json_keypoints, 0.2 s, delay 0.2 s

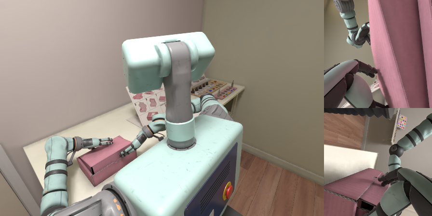R 410 -78 89, 70 33 -63, -38 92 6, 81, tips 13 -11 103, 18 89 104, 2 88 106. L 536 -11 78, 32 -61 -72, 61 72 -33, 81, tips 15 7 103, 18 -89 104, 3 -89 105. Base. Camera -116 245 632, 60 -65 -47, -73 -68 0
{"right": {"points": [325.7, -117.4, 164.6, 429.2, -124.4, 86.0, 391.2, -31.4, 92.1], "thumb": [12.9, -11.0, 103.1], "index": [17.6, 89.4, 104.1], "middle": [2.5, 87.8, 105.9]}, "left": {"points": [497.1, 62.7, 164.3, 566.6, 25.3, 60.8, 504.8, -46.7, 94.3], "thumb": [15.0, 6.9, 102.6], "index": [17.8, -89.3, 104.1], "middle": [3.3, -89.3, 105.2]}, "base": [0.0, 0.0, 0.000]}

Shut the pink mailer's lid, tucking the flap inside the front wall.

{"right": {"points": [300.9, -138.6, 175.4, 404.2, -146.2, 96.7, 366.7, -53.0, 102.9], "thumb": [13.0, -10.9, 103.1], "index": [17.6, 89.4, 104.2], "middle": [3.3, 89.4, 105.2]}, "left": {"points": [494.5, 56.3, 161.0, 568.6, 25.4, 58.7, 501.9, -46.4, 81.5], "thumb": [16.1, 11.1, 103.2], "index": [24.8, -88.3, 104.1], "middle": [3.3, -89.1, 105.1]}}
